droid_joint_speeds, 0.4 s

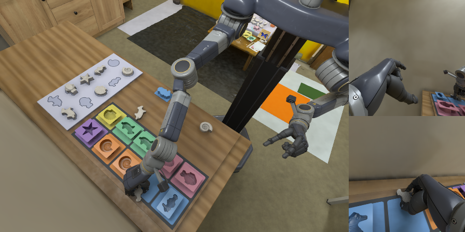R joints 0 75 -79 21 44 -52 74, 771 -112 28, 14 20 -97, 82 -58 0, 15, tips 15 25 124, 15 66 125, 6 44 71, -10 40 63, -21 39 57. L joints -37 -52 16 137 -103 -29 153, 382 187 199, 86 -37 -34, -50 -50 -71, 60, tips 15 4 124, 15 -98 125, 7 -43 74, -10 -40 66, -22 -39 59. Torso joints 591. Base. Camera 819 42 783, -45 -30 -84, -63 78 6

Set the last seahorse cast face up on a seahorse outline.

[0.01, 0.01, 0.01, 0.02, 0.00, -0.02, 0.00, 1.00, 0.000, 0.000, 0.000, 0.000, 0.000, 0.000, 0.000, 0.000, -0.007, 0.000, 0.000, -0.007, -0.001, 0.003, -0.005, 0.00, 0.00, 0.00, 0.00, 0.00, 0.00, 0.00, 0.38, 0.000, 0.000, 0.000, 0.000, 0.000, 0.000, 0.000, 0.000, 0.000, 0.000, 0.000, 0.000, 0.000, 0.000, 0.000, 0.000, 0.000, 0.000, 0.000]
